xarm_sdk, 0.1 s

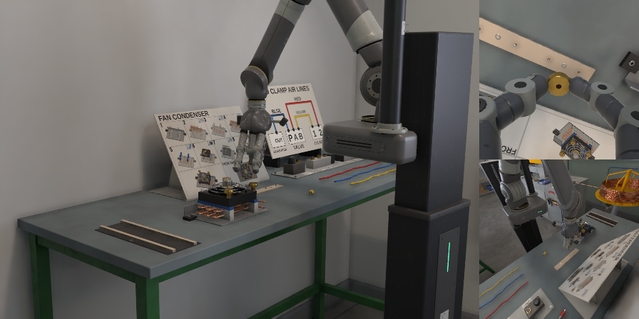R 457 121 111, 1 0 -100, -48 88 0, 20, tips 0 -23 175, 30 103 172, 0 20 178, -30 106 171. Base. Camera -866 1416 466, 72 -67 -18, -68 -73 0
arm.set_servo_cartesian([457.3, 120.9, 110.8, -179.7, 0.3, -151.6])
arm.set_gripper_position(112)
arm.move_thumb(0.0, -23.2, 175.4)
arm.move_index(30.3, 103.0, 172.3)
arm.move_middle(0.0, 20.2, 177.8)
arm.move_ring(-30.3, 106.3, 171.3)
base.move(0.0, 0.0, 0.0)

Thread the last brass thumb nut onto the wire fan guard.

arm.set_servo_cartesian([445.0, 177.1, 125.1, -180.1, -0.1, -136.7])
arm.set_gripper_position(30)
arm.move_thumb(0.0, -18.8, 174.2)
arm.move_index(30.3, 102.6, 172.5)
arm.move_middle(0.0, 13.7, 175.5)
arm.move_ring(-30.3, 112.2, 166.7)
base.move(0.1, 0.1, 0.0)
